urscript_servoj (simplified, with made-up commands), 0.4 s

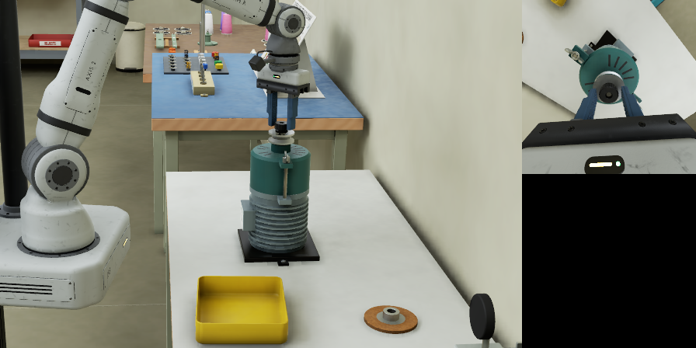R joints -30 16 97 0 67 154, 498 250 1020, 1 0 -100, -83 55 -1, 40. Torso joints 407. Base. Camera 558 -1609 1531, -5 95 -32, 100 6 3
servoj([-0.5201, 0.2794, 1.6860, -0.0035, 1.1703, 2.6797])
rq_move(162)
set_torso([0.407])
set_base([0.000, 0.000, 0.0000])

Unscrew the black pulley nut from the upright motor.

servoj([-0.5198, 0.2808, 1.6846, -0.0033, 1.1729, 2.9077])
rq_move(212)
set_base([0.000, 0.000, -0.0001])
